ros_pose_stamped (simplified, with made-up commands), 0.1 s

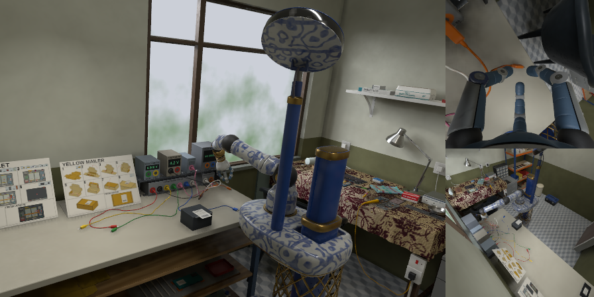R 659 -162 75, -3 -39 -92, -89 -41 20, 28, tips 0 -22 147, 19 11 147, -19 11 147. Base. Camera -876 1141 818, 75 -61 -26, -61 -79 9
pose: {position: {x: 0.6585, y: -0.1616, z: 0.0751}, orientation: {x: 0.834, y: -0.515, z: 0.090, w: 0.176}}
gripper: {position: 0.0282}
thumb: {thumb_x: 0.0000, thumb_y: -0.0219, thumb_z: 0.1469}
index: {index_x: 0.0194, index_y: 0.0110, index_z: 0.1465}
middle: {middle_x: -0.0189, middle_y: 0.0113, middle_z: 0.1469}
base: {forward: 0.0000, left: 0.0000, turn_left: 0.000}

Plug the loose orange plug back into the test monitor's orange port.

pose: {position: {x: 0.6566, y: -0.1674, z: 0.0716}, orientation: {x: 0.794, y: -0.581, z: 0.069, w: 0.166}}
gripper: {position: 0.0287}
thumb: {thumb_x: 0.0000, thumb_y: -0.0213, thumb_z: 0.1474}
index: {index_x: 0.0195, index_y: 0.0110, index_z: 0.1465}
middle: {middle_x: -0.0192, middle_y: 0.0112, middle_z: 0.1469}
base: {forward: 0.0002, left: 0.0000, turn_left: 0.000}
